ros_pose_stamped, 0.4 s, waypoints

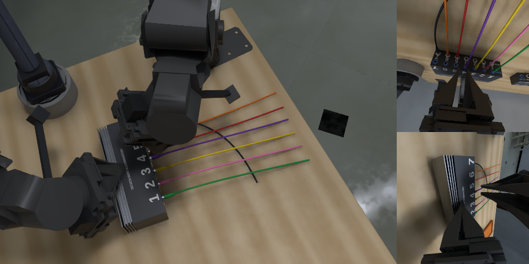R 224 58 58, 1 69 -72, -1 72 69, 0. L 222 132 64, -7 -54 -84, 99 -14 1, 16. Camera 496 88 643, -41 17 -90, 47 88 -4
right_pose: {position: {x: 0.2236, y: 0.0578, z: 0.0577}, orientation: {x: -0.003, y: 0.927, z: 0.374, w: 0.004}}
right_gripper: {position: 0.0000}
left_pose: {position: {x: 0.2219, y: 0.1324, z: 0.0640}, orientation: {x: 0.725, y: 0.627, z: -0.212, w: 0.189}}
left_gripper: {position: 0.0163}

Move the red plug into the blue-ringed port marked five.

right_pose: {position: {x: 0.2235, y: 0.0577, z: 0.0576}, orientation: {x: -0.003, y: 0.927, z: 0.374, w: 0.004}}
left_pose: {position: {x: 0.2084, y: 0.1338, z: 0.0454}, orientation: {x: 0.726, y: 0.627, z: -0.214, w: 0.187}}
left_gripper: {position: 0.0161}
